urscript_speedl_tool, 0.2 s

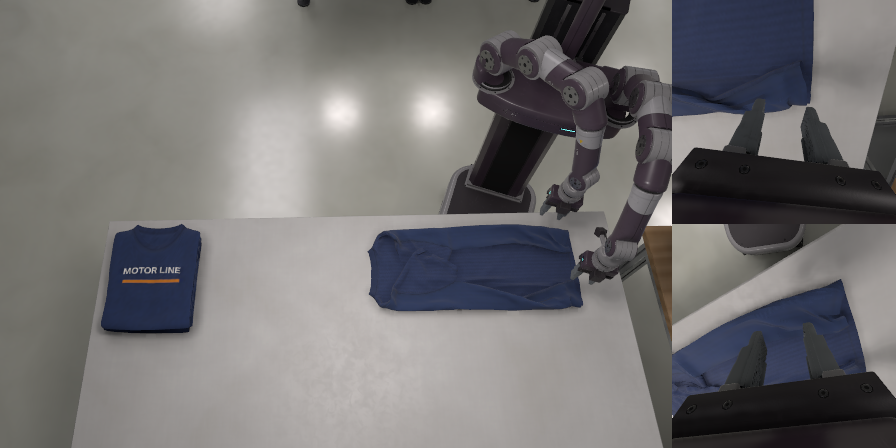R 668 1591 796, -6 100 1, 96 6 -27, 44. L 725 1588 580, -5 100 0, 96 5 -27, 44. Base. Camera 1732, -1 90 43, 100 1 0

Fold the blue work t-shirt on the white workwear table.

speedl(in_tool([-0.001, 0.171, 0.051, 0.06, 0.00, -0.63]), a=5) # right
rq_move(136) # right
speedl(in_tool([-0.038, 0.077, 0.057, 0.06, -0.03, -0.61]), a=5) # left
rq_move(137) # left
set_base([0.000, 0.000, 0.00])
